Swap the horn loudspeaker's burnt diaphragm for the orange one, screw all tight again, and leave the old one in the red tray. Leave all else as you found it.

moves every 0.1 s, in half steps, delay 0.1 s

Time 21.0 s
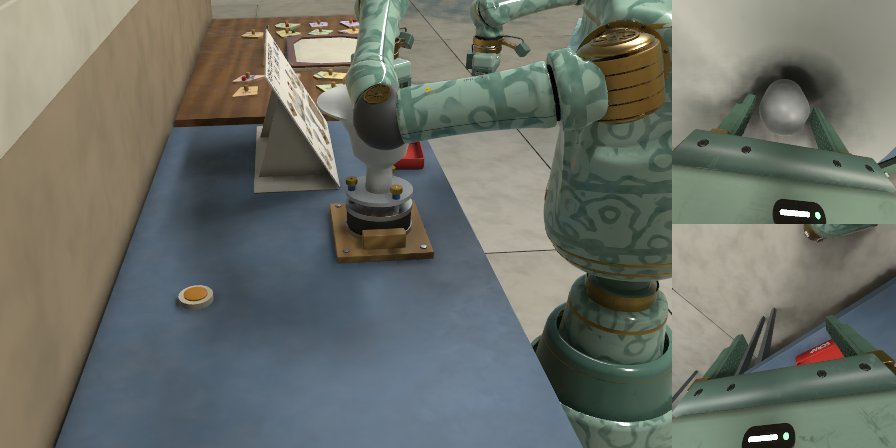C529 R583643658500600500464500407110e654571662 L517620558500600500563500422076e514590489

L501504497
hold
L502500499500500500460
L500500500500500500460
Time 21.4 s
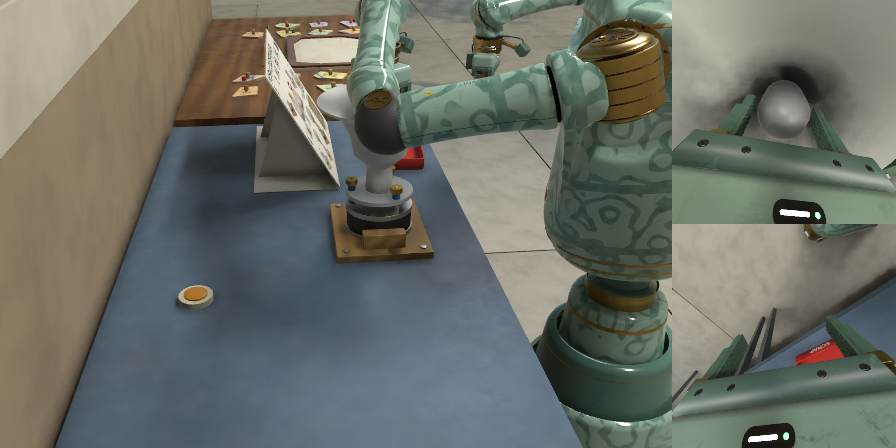C529 R583643658500600500464500407110e654571662 L517621558500600500563500422065e514590489

L500500500500500500460
L502500499500500500490
L502500499500500500490
L502500499500500500490
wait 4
L500500500500452500500e497490497
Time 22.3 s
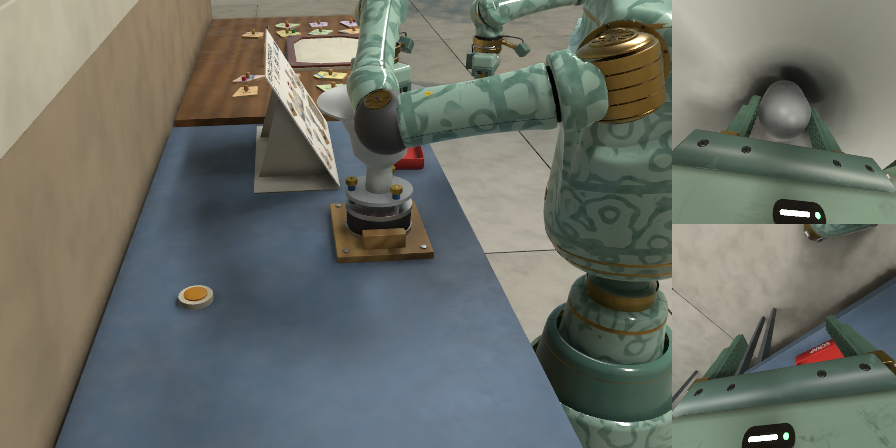C529 R583643658500600500464500407110e654571662 L517621558500600500563500422063e514590489

L500498500500402500500
L500498500500376500500
L500498500499378498500e490458491
L500498500499378498500
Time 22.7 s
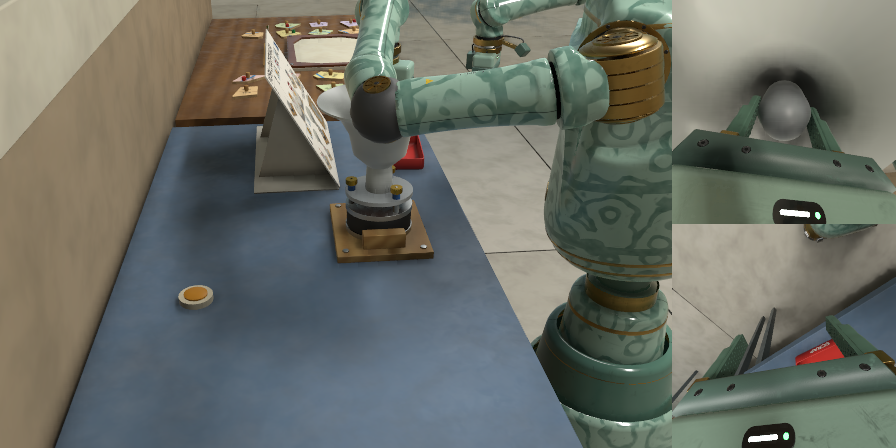C529 R583643658500600500464500407110e654571662 L517621558499600501600501491063e512583487

L500498500499378498500
L500498500499378498500
L500498500499378498500
R500500500 L498498501499378498500
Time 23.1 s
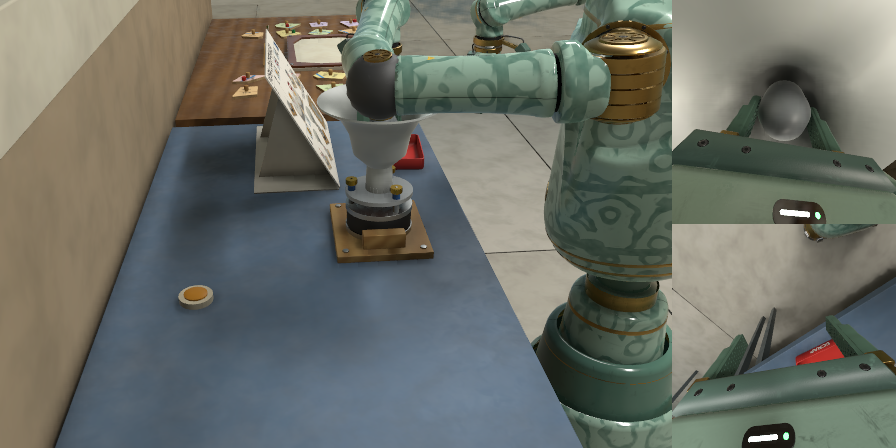C529 R584643658500600500464500407110e654571662 L517621558499600500569501572063e511573486

L499498503501378497500e499464498
L498498501502378499500
L498498501502378499500
L498496501502378499500
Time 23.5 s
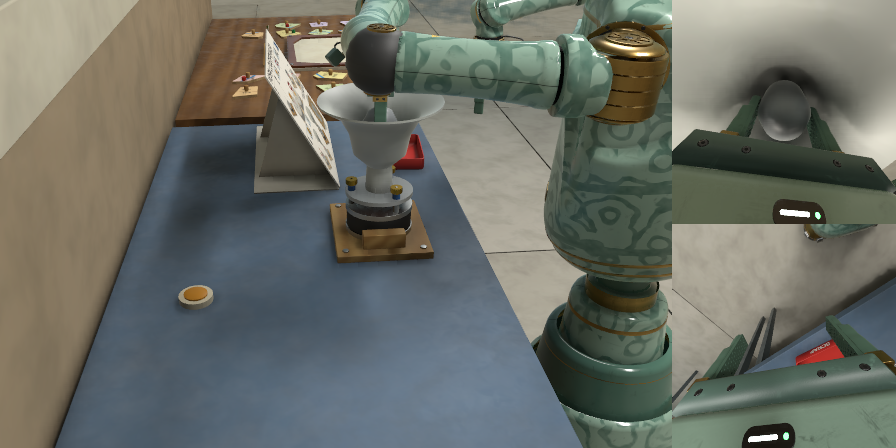C529 R584643658500600500464500407110e654571662 L517621558500600499487501599063e511564486

L498496501500378500500
L500496500500378500500
L500496500500378500500
L500496500500378500500
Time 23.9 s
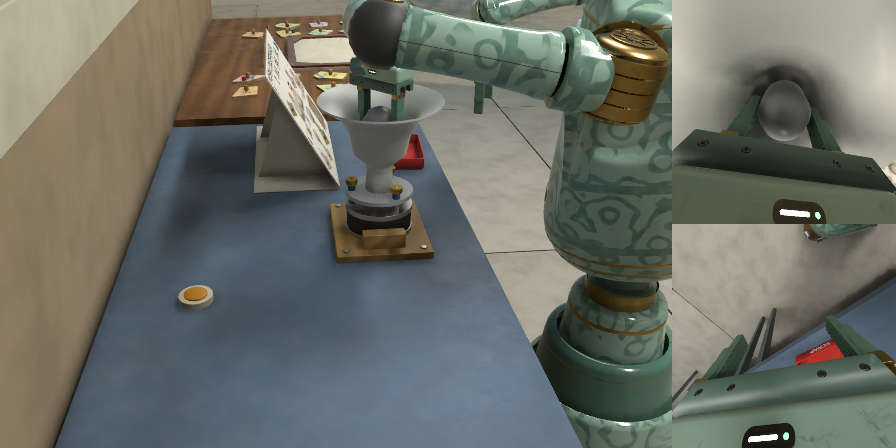C529 R583643658500600500464500407110e654571662 L517621558500600500414500551063e513555486

L502496499499378498500
L502496499499378498500
L503496501499380498500
L504496500499380498500
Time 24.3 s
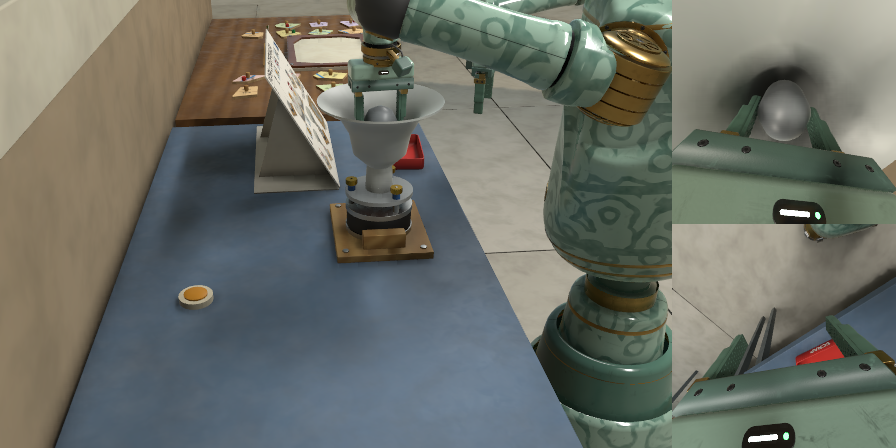C529 R583643658500600500464500407110e654571662 L516621558499600500406499465063e515546488

L504496500501378497500
L505496502501378497500
L505496502501378497500
L505496502501378497500e515474511
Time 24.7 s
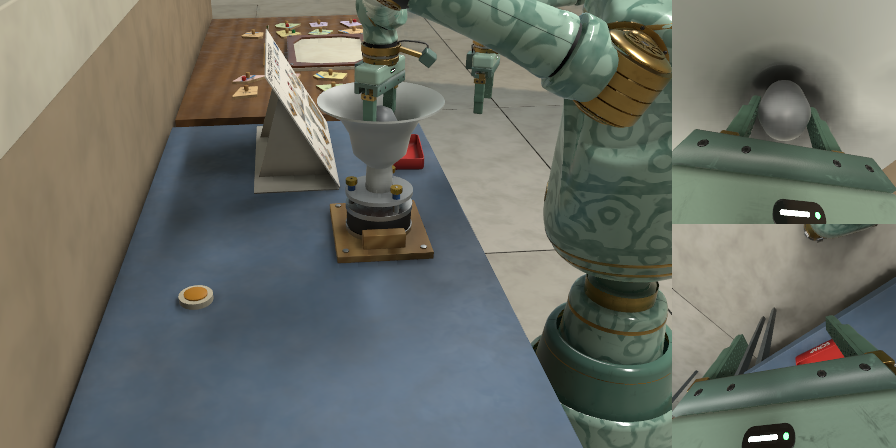C529 R583643658500600500464500407110e654571662 L516621558499600499469499405063e520537491

L506496504501378497500e503494503
L506496504501378497500e499500498
L506496504501378497500
L507496506501380497500
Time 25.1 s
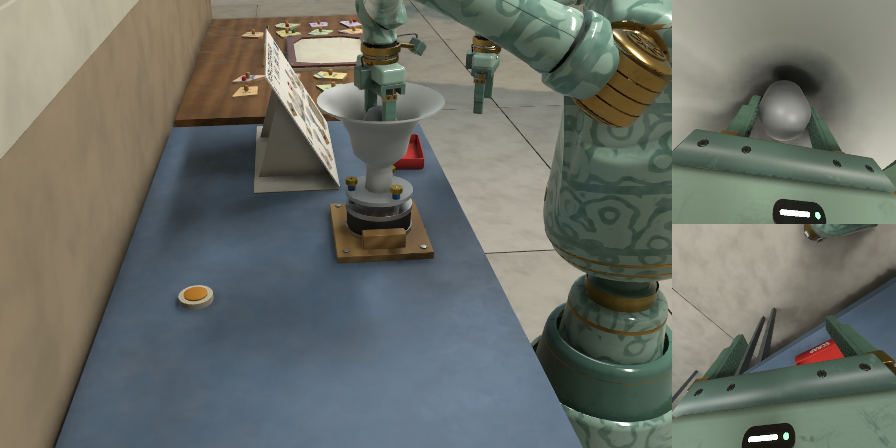C529 R583643658500600500464500407110e654571662 L516621558500600500555500417063e522534492

L507496506502388499500
L507496506502428499500
L507496506500472500500
hold
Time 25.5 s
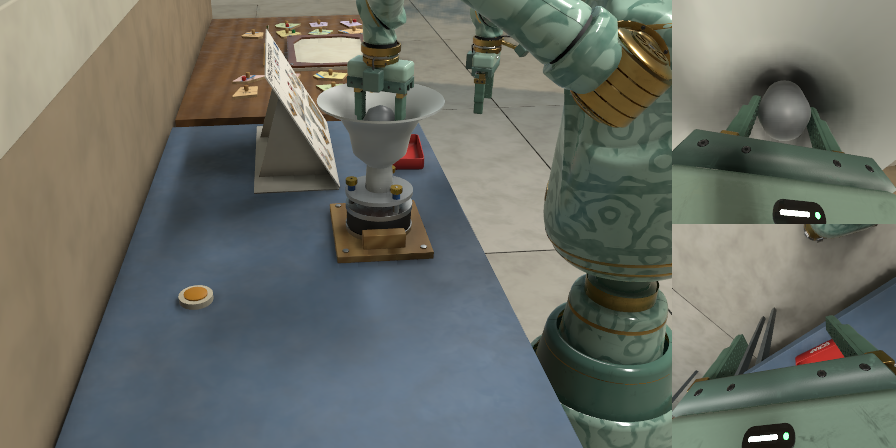C529 R583643658500600500464500407110e654571662 L516621557499600500591500458063e526529495

hold
L505496507502502499513
hold
hold
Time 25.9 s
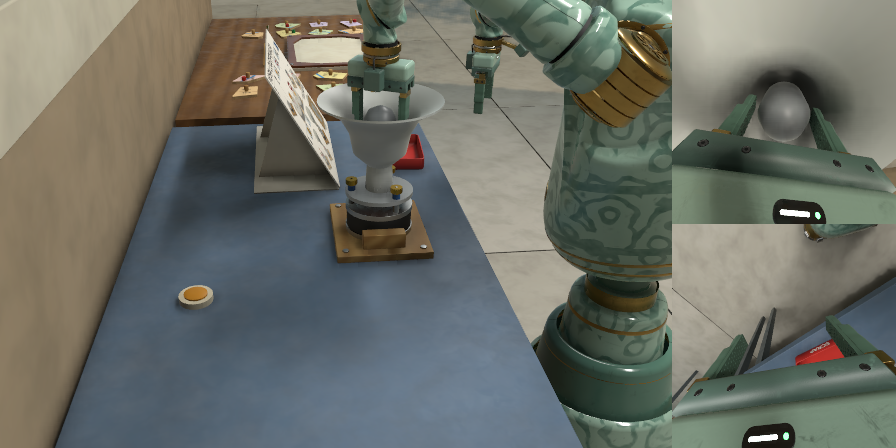C529 R584643658500600500464500407110e655571662 L517620558500600500591501458076e526529495

hold
L501500497500510500500
L502500499500550500500
L502500499500594500500
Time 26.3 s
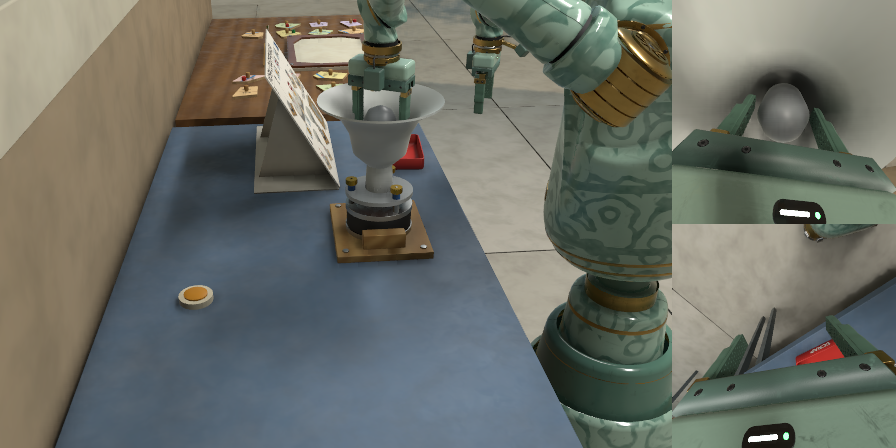C529 R584643658500600500464500407110e654571662 L517620558500600500584500445076e525530494

L499500498501618502500
L499500498501622502500
L499498498501622502500
L499498498500622500500
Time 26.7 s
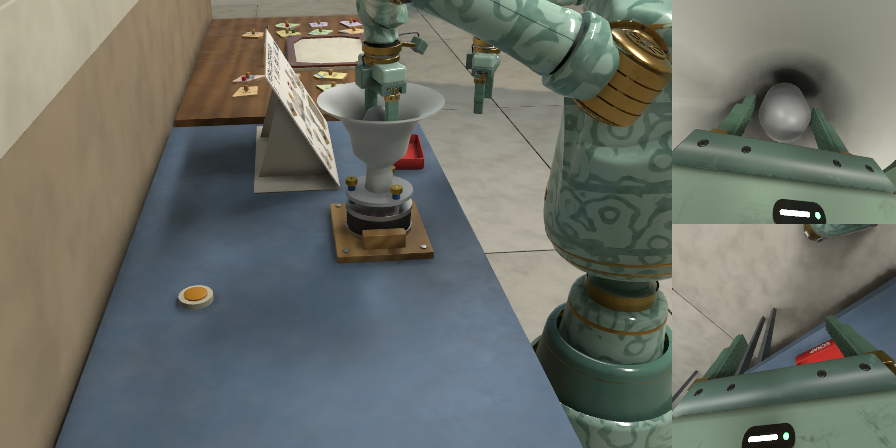C529 R583643658500600500464500407110e654571662 L517620558500600500513500401076e518540489

L499500498500622500500
L499502498501622502500
L502500499501622502500
L502500499501622502500
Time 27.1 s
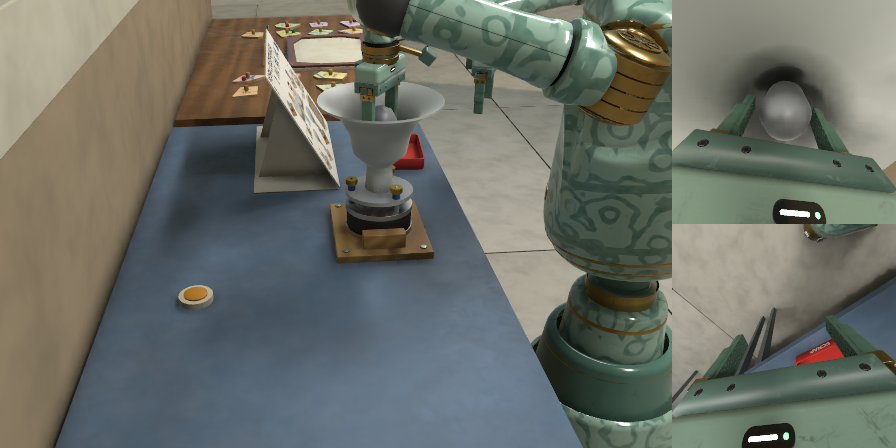C529 R583643658500600500464500407110e654571662 L517620558500600500431500428076e514550487

L500500500501622502500
L499500498501622502500
L501500497500622500500
L501500497500622500500
